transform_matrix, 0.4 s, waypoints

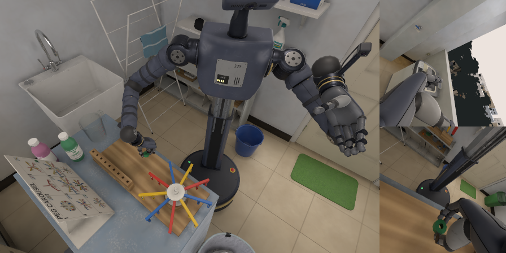R 337 -352 90, 21 -10 -97, -78 58 -22, 26, tips 15 26 124, 24 68 125, 6 67 125, -10 40 60, -21 40 54. L 516 247 656, 85 -52 4, -50 -80 34, 96, tips 15 12 123, 21 -106 124, 4 -106 125, -13 -107 122, -28 -104 102. Base. Camera 876 -25 1003, -64 -12 -76, -21 98 2
right matrix: -0.586 -0.784 0.205 0.337 -0.809 0.580 -0.096 -0.352 -0.044 -0.222 -0.974 0.090; gripper: 0.026; thumb: 0.015 0.026 0.124; index: 0.024 0.068 0.125; middle: 0.006 0.067 0.125; ring: -0.010 0.040 0.060; little: -0.021 0.040 0.054
left matrix: 0.145 -0.499 0.854 0.516 0.305 -0.799 -0.518 0.247 0.941 0.336 0.036 0.656; gripper: 0.096; thumb: 0.015 0.012 0.123; index: 0.021 -0.106 0.124; middle: 0.004 -0.106 0.125; ring: -0.013 -0.107 0.122; little: -0.028 -0.104 0.102
base: 0.000 0.000 0.000

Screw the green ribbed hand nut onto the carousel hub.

right matrix: -0.436 -0.855 0.280 0.393 -0.896 0.442 -0.044 -0.279 -0.086 -0.270 -0.959 0.120; gripper: 0.012; thumb: 0.017 0.046 0.118; index: 0.022 0.057 0.122; middle: 0.006 0.058 0.121; ring: -0.010 0.041 0.057; little: -0.021 0.041 0.052
left matrix: 0.145 -0.500 0.854 0.516 0.304 -0.799 -0.519 0.247 0.942 0.335 0.036 0.657
